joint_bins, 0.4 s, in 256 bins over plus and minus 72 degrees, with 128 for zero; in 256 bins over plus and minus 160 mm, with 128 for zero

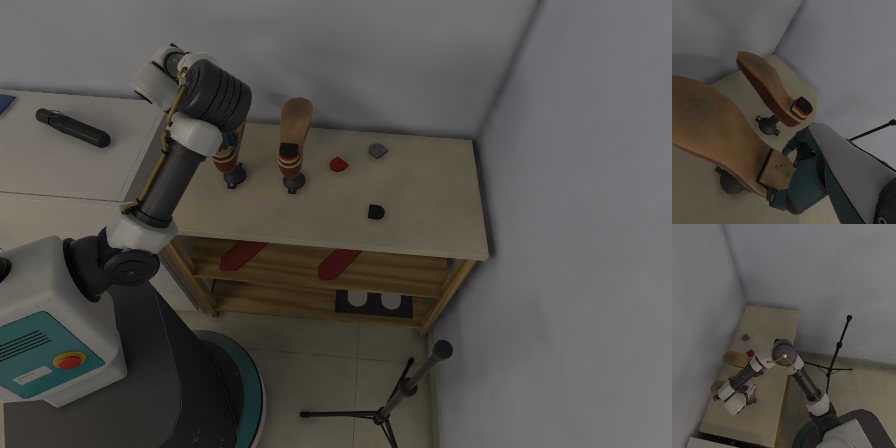R joints -2 133 105 -78 94 -43, 365 -440 161, 0 -1 -100, -51 -86 1, 34, tips 15 12 124, 15 78 125, 6 44 72, -9 41 64, -21 39 59. Torso joints 191. Base. Camera -420 -355 922, 48 -27 -84, -45 -89 3

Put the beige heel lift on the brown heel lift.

128 128 128 128 128 128 105 128 123 128 128 133 128 128 128 128 128 128 128 128 128 128 128 128 128 128
